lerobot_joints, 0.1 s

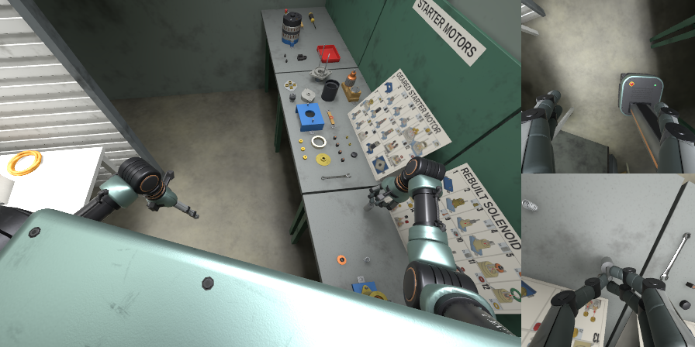R joints 21 13 67 18 -88 -49, 529 -327 915, 2 9 -100, 72 69 7, 0, tips 0 -8 146, 12 10 147, -12 5 145. L joints -27 44 123 39 -88 113, 292 359 980, 0 0 -100, 0 -100 0, 126, tips 0 75 145, 12 -74 147, -12 -74 147. Torso joints 915. Base. Camera 117 17 1660, 49 12 -86, 25 -97 0
{"right_j1.pos": 21.1, "right_j2.pos": 13.4, "right_j3.pos": 67.2, "right_j4.pos": 17.6, "right_j5.pos": -88.2, "right_j6.pos": -49.1, "right_grip.pos": 0, "right_thumb_x.pos": 0.0, "right_thumb_y.pos": -7.7, "right_thumb_z.pos": 145.9, "right_index_x.pos": 11.5, "right_index_y.pos": 9.9, "right_index_z.pos": 147.2, "right_middle_x.pos": -11.5, "right_middle_y.pos": 4.5, "right_middle_z.pos": 145.5, "left_j1.pos": -27.0, "left_j2.pos": 44.5, "left_j3.pos": 123.4, "left_j4.pos": 38.5, "left_j5.pos": -88.2, "left_j6.pos": 112.8, "left_grip.pos": 100, "left_thumb_x.pos": 0.0, "left_thumb_y.pos": 75.1, "left_thumb_z.pos": 145.4, "left_index_x.pos": 11.5, "left_index_y.pos": -74.1, "left_index_z.pos": 146.5, "left_middle_x.pos": -11.5, "left_middle_y.pos": -74.1, "left_middle_z.pos": 146.5, "t1.pos": 915.1, "forward.pos": 0.0, "left.pos": 0.0, "turn_left.pos": 0.0}

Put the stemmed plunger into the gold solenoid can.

{"right_j1.pos": 19.6, "right_j2.pos": 14.0, "right_j3.pos": 70.4, "right_j4.pos": 18.4, "right_j5.pos": -90.0, "right_j6.pos": -48.1, "right_grip.pos": 0, "right_thumb_x.pos": 0.0, "right_thumb_y.pos": -3.8, "right_thumb_z.pos": 144.2, "right_index_x.pos": 11.5, "right_index_y.pos": 3.8, "right_index_z.pos": 145.0, "right_middle_x.pos": -11.5, "right_middle_y.pos": 5.0, "right_middle_z.pos": 145.5, "left_j1.pos": -26.8, "left_j2.pos": 44.3, "left_j3.pos": 123.2, "left_j4.pos": 38.4, "left_j5.pos": -88.3, "left_j6.pos": 112.6, "left_grip.pos": 100, "left_thumb_x.pos": 0.0, "left_thumb_y.pos": 75.2, "left_thumb_z.pos": 145.4, "left_index_x.pos": 11.5, "left_index_y.pos": -74.1, "left_index_z.pos": 146.5, "left_middle_x.pos": -11.5, "left_middle_y.pos": -74.1, "left_middle_z.pos": 146.5, "t1.pos": 915.2, "forward.pos": 0.1, "left.pos": 0.0, "turn_left.pos": 0.0}
